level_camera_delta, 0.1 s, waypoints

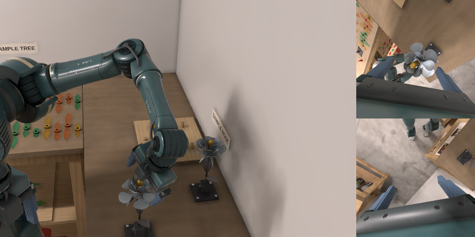R -265 559 432, 0 100 0, 47 0 88, 110. L -46 681 721, -30 89 35, 57 46 -68, 110. Base. Camera 1800, 4 55 83, 100 -6 0

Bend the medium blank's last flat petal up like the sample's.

R500500500 L496510503500485499500 B500500500
